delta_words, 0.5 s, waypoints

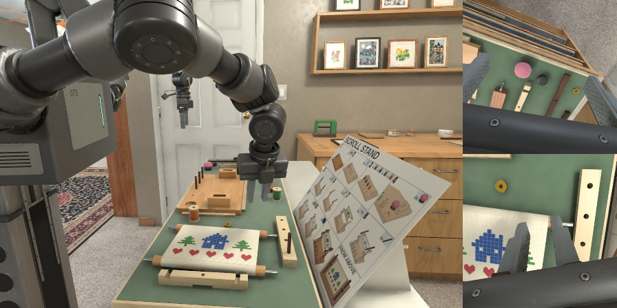R 64 264 605, -6 95 31, 98 1 18, 26. L -226 156 1218, 0 100 0, -6 0 100, 110. Base. Camera 399, 0 24 97, 100 1 0

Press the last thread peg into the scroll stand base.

R right 59 down 11 near 88 tipnear 3 tipright 1 L right 0 B500500500
